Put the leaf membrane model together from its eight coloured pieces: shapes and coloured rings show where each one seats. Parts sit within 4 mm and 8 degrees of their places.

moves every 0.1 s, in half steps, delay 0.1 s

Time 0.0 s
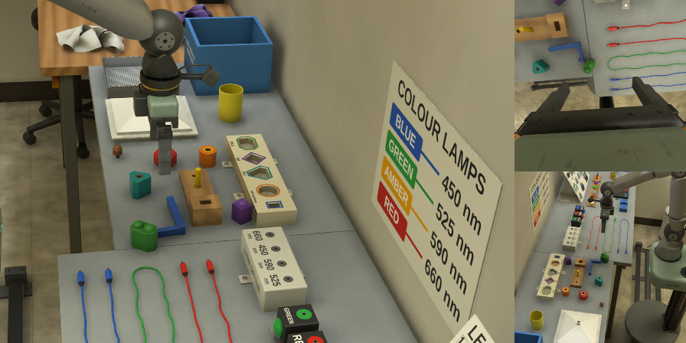C531 R465695581500600500522500402110e386598559

hold
B500505500
B500518500
B500534500
B500545500
B500546500
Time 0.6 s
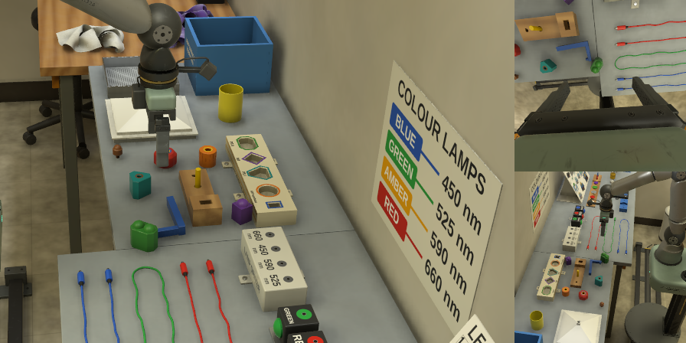C531 R463695591500600500522500402110e384598566

B500537500
B500522500
hold
hold
hold
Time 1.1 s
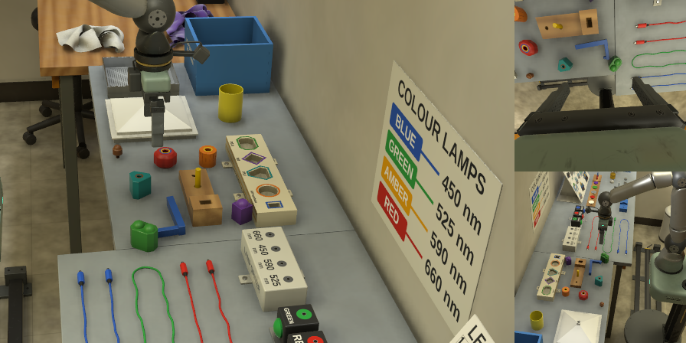C531 R460695605500600500522500402110e381598582

hold
hold
hold
R500512496500486500460
R497524490500474500500
R495538485500468500500
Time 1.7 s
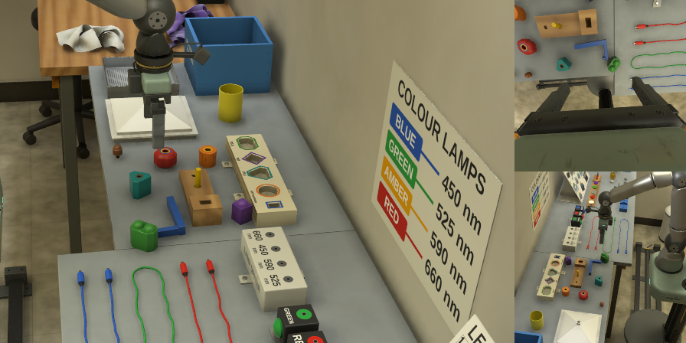C531 R460695604500600500526500403104e381598581

R496548481500464500500
R495558479500464500500
R494562476500464500500
R494564476500464500500
R495566474500464500500
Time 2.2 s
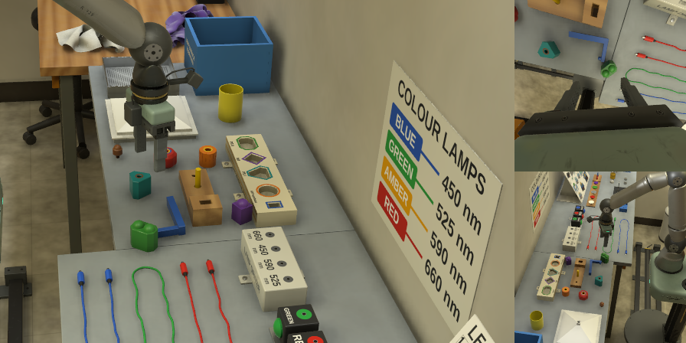C531 R459709599500600500556500417070e386599581

R495566474500464500500
R493564478500464500500
R494558483500464500500
R496550483501464498500
R498538489501468498500
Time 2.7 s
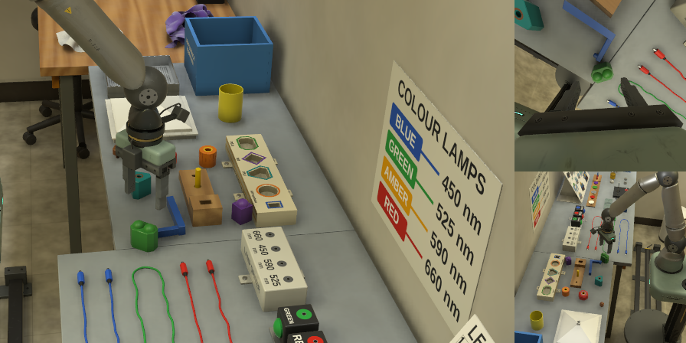C531 R457727592499600500581501441070e397602579

R500526496500476500500
R500514500498486499500
hold
R500500500500500500500
hold
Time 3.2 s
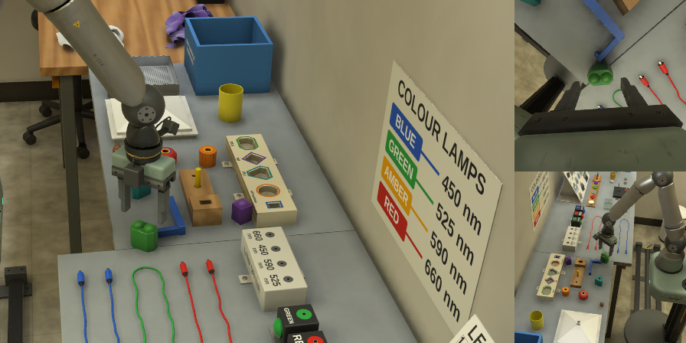C531 R457733591500600500591500457070e402604577

R500502500
R500518500
R502536501500498500500
R501546503
R499546502
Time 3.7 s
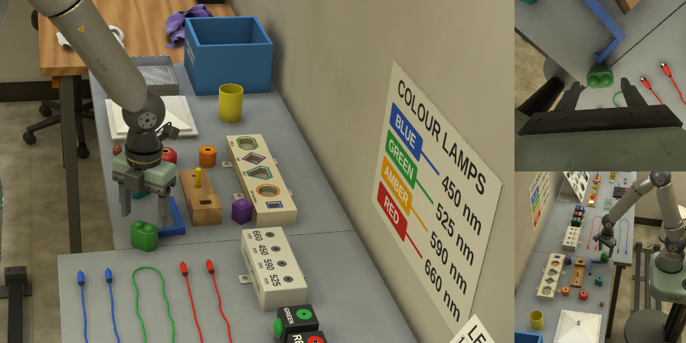C531 R457737591500600500591500458070e405606577

R498536499
R500526500
hold
R500504500
hold
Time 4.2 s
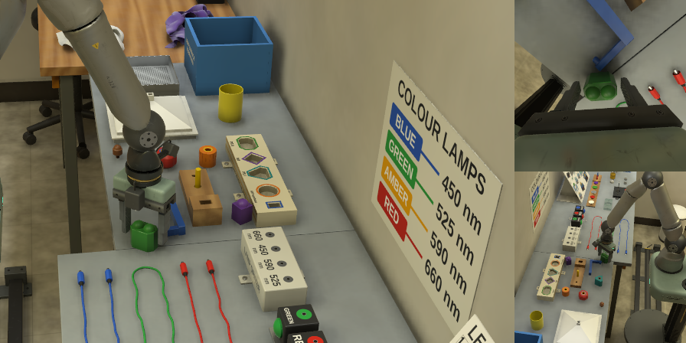C531 R457746591500600500591500458070e412609578

hold
R501500498500500500474
hold
R500500500
hold
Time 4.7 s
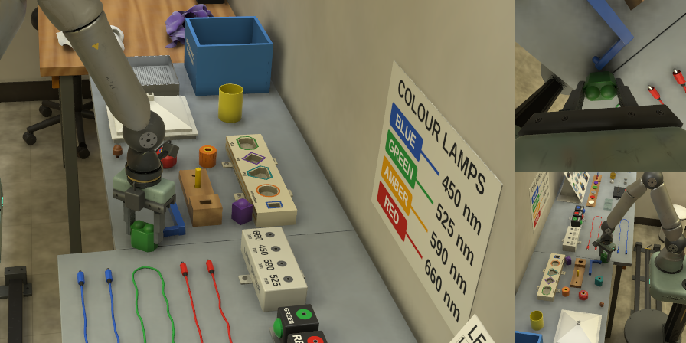C531 R457746591500600500591500458051e412610578

hold
hold
R500478500500500500490
R500456500
R502440505500508500500
R508434514500516500500
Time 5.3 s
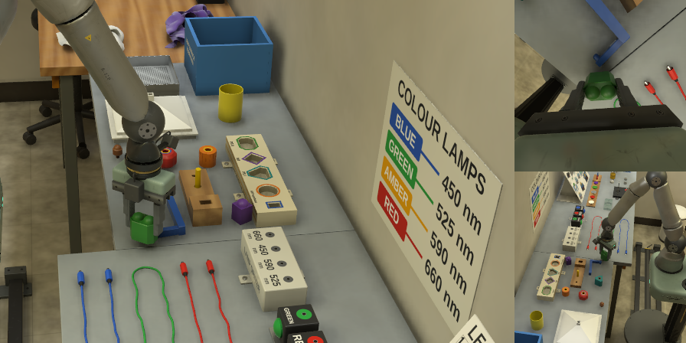C531 R457740591500600500590500457051e408607578

R518430532500518500500
R529434552500520500500
R541452571500520500500
R545472584500520500500
R547490589500520500500
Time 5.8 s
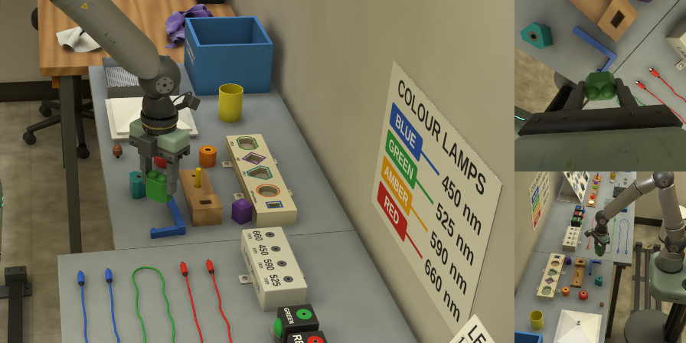C531 R464724604500600500581500442051e400604581

R549498590502520501500
R549500590502520501500
R548500587500522500500
R547500589501522498500
R549502590501520498500
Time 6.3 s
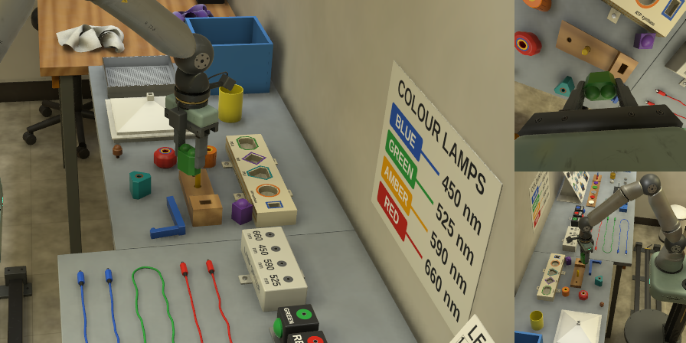C531 R478723629499600500568500426051e413611591

R549500590500520500500
R548500587500520500500
R548500587501520498500
R547500589501520498500
R549502590501520498500
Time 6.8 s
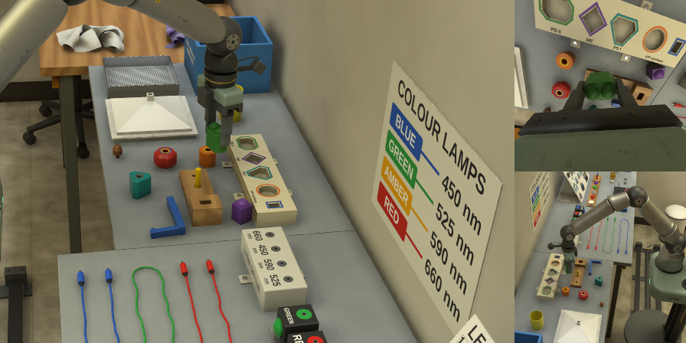C531 R491723653500600500552500415051e424622605

R549502590501520498500
R547508589500520500500
R545518584500522500500
R540534569503522499500
R529542552503520499500
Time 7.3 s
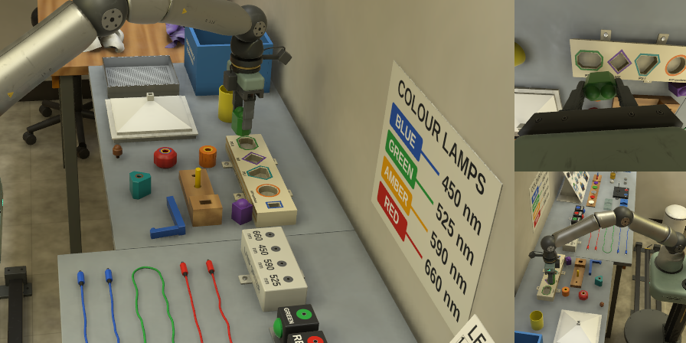C531 R504726677499600499534500406051e434643622

R518540531501518498500
R508534514501514498500
R503518503
R500506500500502500500
R500500500
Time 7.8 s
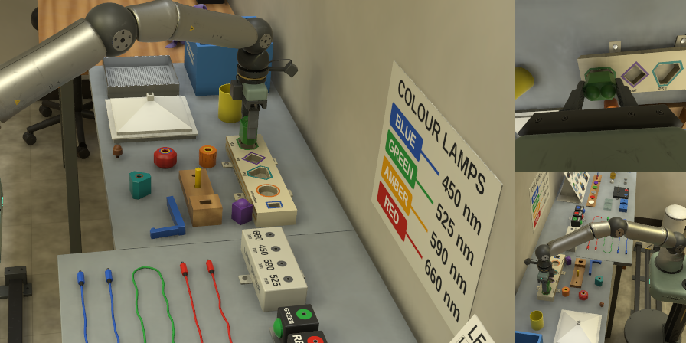C531 R507734683500600500522500403051e437655628

hold
hold
R500504500
R498508499501500498500
R498510499
R498508499
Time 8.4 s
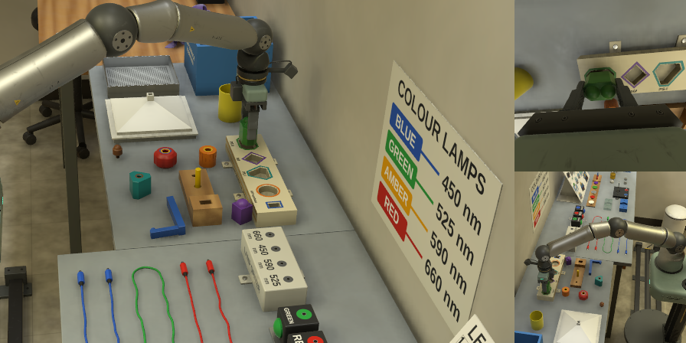C531 R507736683500600500522500402051e437655629

R500510500
R500510500
R500508500
R500508500
R500510500
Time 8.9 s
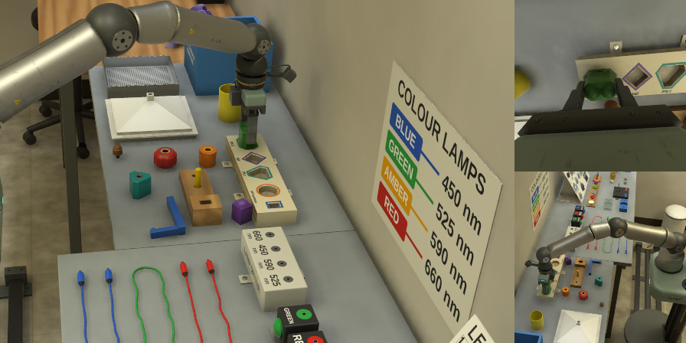C531 R507738683501600500522500402051e438655629

R500510500
R500508500
R500508500
R500508500
hold
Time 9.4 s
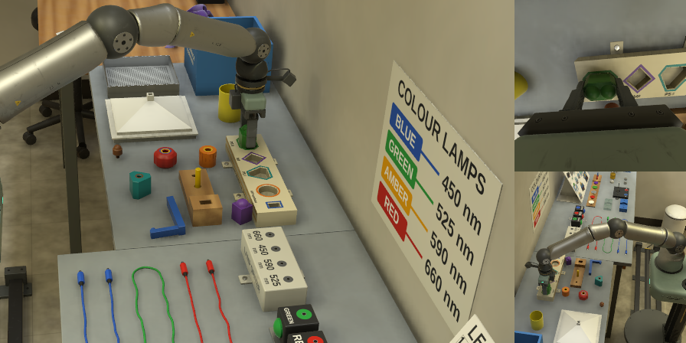C531 R507740683501600500522500402051e438656629

hold
R500500500500500500511
hold
hold
R500498500
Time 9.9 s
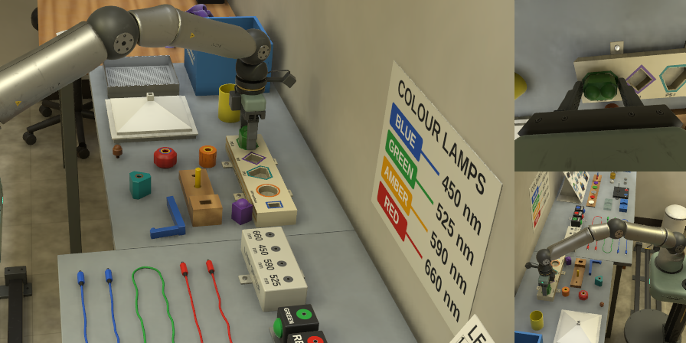C531 R507741683501600500522500402062e438657629

hold
hold
hold
R500488500
R500472500
R498460499
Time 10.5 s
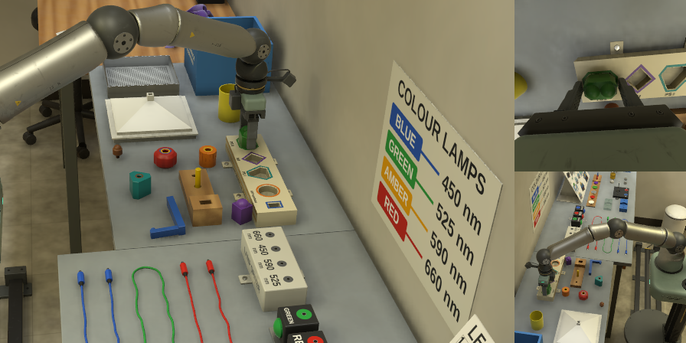C531 R507740683501600500522500402062e438656629

R499454497
R499452480500494500500
R499456459500488500500
R497466435500486500500
R498480416500486500500
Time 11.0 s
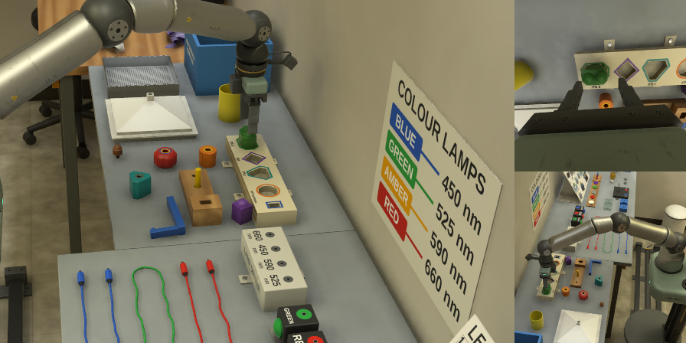C531 R506728678501600500526500404062e436648625

R498492405500484500500
R497496402499484502500
R496498404499484502500
R498500405500484500500
R498500405500484500500
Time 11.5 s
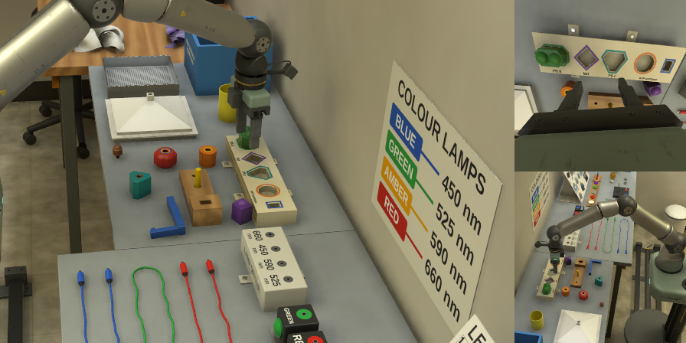C531 R506725653501600501540500408062e433633609

R496500404499484502500
R496506404497484501500
R496512409498484499500
R498520420500486500500e502490451
R499528435499486502500
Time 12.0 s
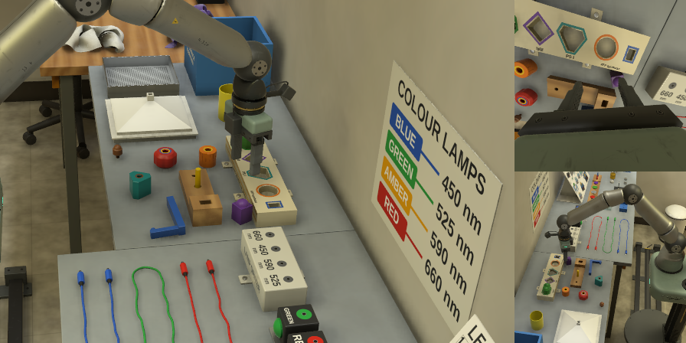C531 R505726627501600500554500416062e431625595

R501532460499486502500
R498530484500488500500
R498518495
R499506497
hold
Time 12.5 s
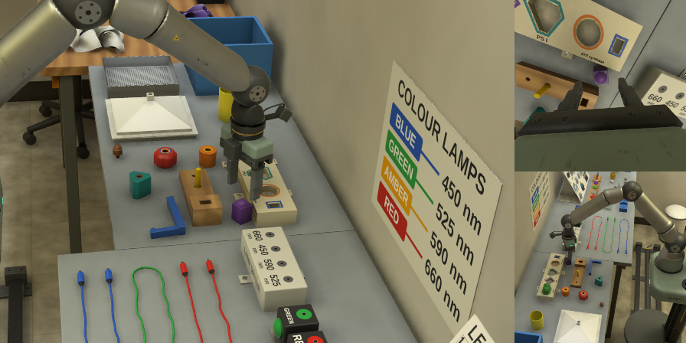C531 R504733617500600500563500422062e433626589

hold
R502504501500500500476
R500508500
R500510500
R500510500500498500500
R500512500
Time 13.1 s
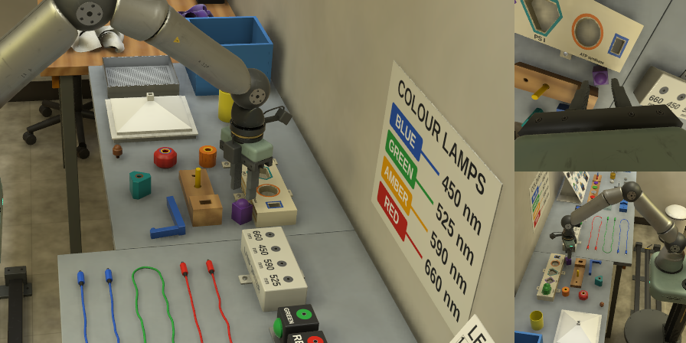C531 R504735617500600500563500422038e434627589

R500512500
R500510500
R500510500
R500512500
R500512500
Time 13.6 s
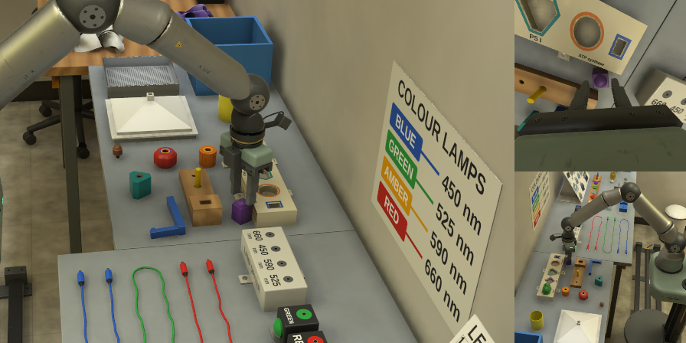C531 R504738617500600500563500423038e435628590

R500512500
R500512500
R500510500
R500510500
R500510500
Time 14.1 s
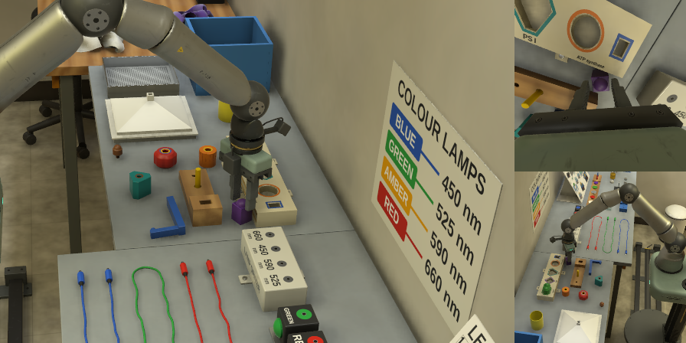C531 R504741617500600500563500423038e436630590

R500512500
R500512500
R500512500
R500512500
R500510500
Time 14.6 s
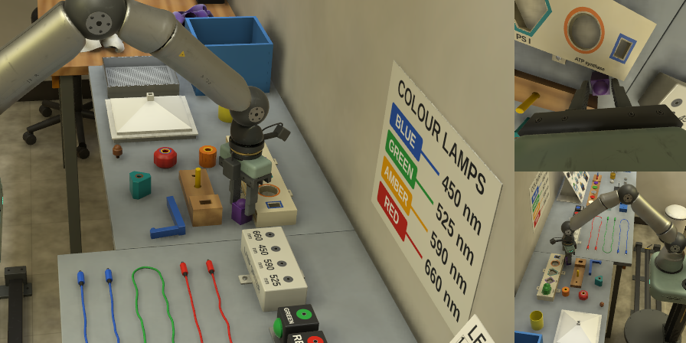C531 R504744617500600500563500423038e437631590

R500506500
R500502500
hold
hold
R500500500500500500484
hold
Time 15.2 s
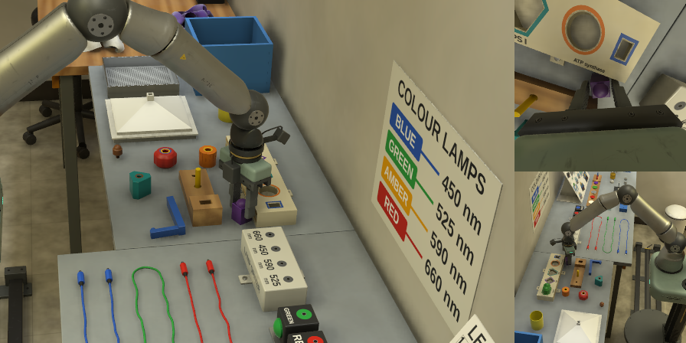C531 R504746617500600500563500423038e438632591

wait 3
R500500500500500500490
hold
hold
R500480500
R500456500
R502442507500496500500
R502440516500490500500
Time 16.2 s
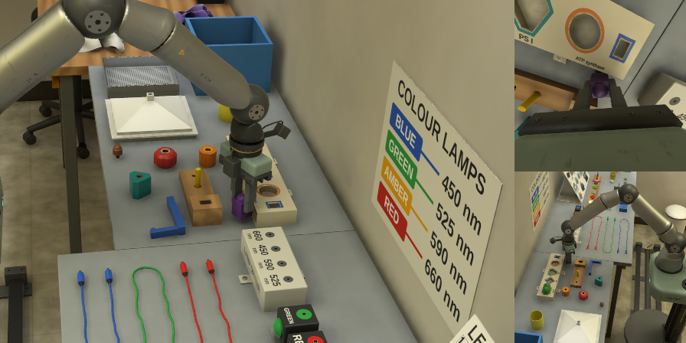C531 R504741617500600500563500423029e436630590

R506440541500488500500
R507446565500488500500
R511464583500488500500
R511482590500486500500
R512492592500486500500
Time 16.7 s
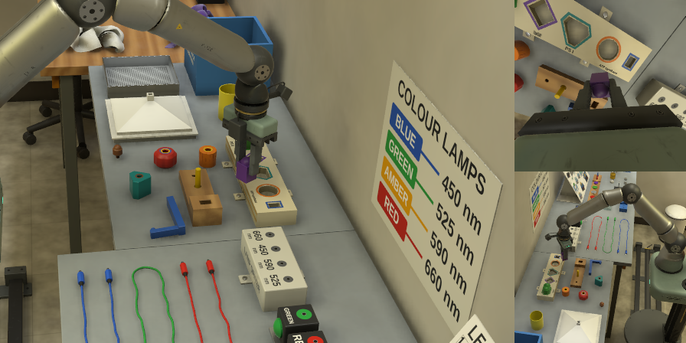C531 R506727631500600500571500430029e433628595

R512500592500488500500
R514506593500488500500
R512512592500488500500
R510522581500488500500
R508530563501488498500
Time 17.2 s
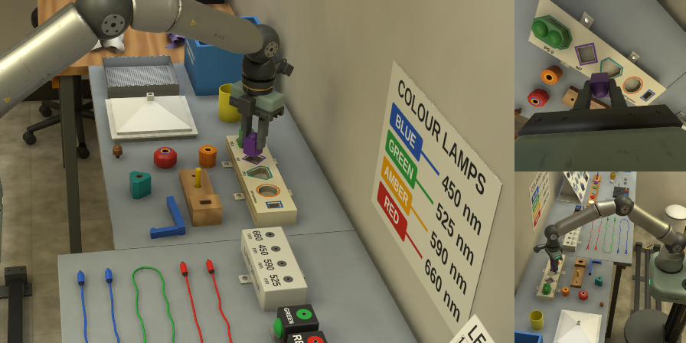C531 R509727656500600500579500439029e438639608

R505532538503488499500
R504528519503490499500
R502518507500494500500
R499506502
hold
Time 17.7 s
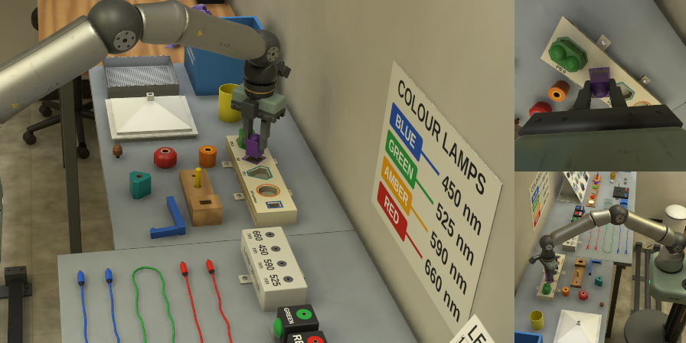C531 R511734666500600500585500447029e441648614

hold
hold
hold
R500502500
R500508500
R500510500500502500500
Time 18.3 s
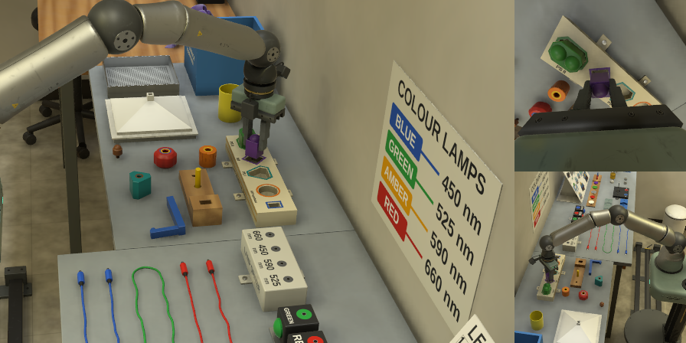C531 R511735666500600500585500447029e441648614

R500510500
R500510500
R500510500
R500510500
R500508500
